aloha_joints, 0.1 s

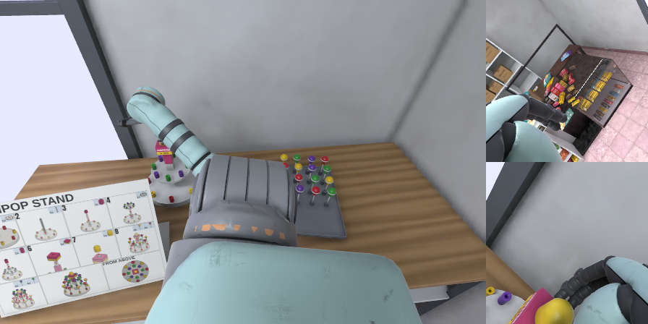R joints 7 39 39 93 40 -115 81, 317 -680 234, 2 -1 -100, 16 -99 1, 23, tips 13 21 104, 20 57 105, 5 56 105. L joints 105 90 -62 108 131 -108 80, 416 292 606, 0 0 -100, -100 0 0, 81, tips 13 10 103, 18 -89 104, 3 -90 105. Torso joints 431. Base. Head -85 44. Camera 1 -83 718, 6 -72 -69, -100 -9 0
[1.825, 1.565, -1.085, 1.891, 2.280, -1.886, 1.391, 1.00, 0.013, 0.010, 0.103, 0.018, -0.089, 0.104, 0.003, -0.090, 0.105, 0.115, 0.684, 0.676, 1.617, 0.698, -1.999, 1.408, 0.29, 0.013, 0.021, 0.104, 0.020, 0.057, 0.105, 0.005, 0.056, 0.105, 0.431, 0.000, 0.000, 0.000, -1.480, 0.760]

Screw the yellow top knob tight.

[1.825, 1.565, -1.085, 1.891, 2.280, -1.886, 1.391, 1.00, 0.013, 0.010, 0.103, 0.018, -0.089, 0.104, 0.003, -0.090, 0.105, 0.115, 0.684, 0.676, 1.617, 0.697, -1.999, 1.409, 0.10, 0.015, 0.041, 0.098, 0.019, 0.046, 0.102, 0.005, 0.044, 0.101, 0.431, 0.000, 0.000, 0.000, -1.480, 0.760]
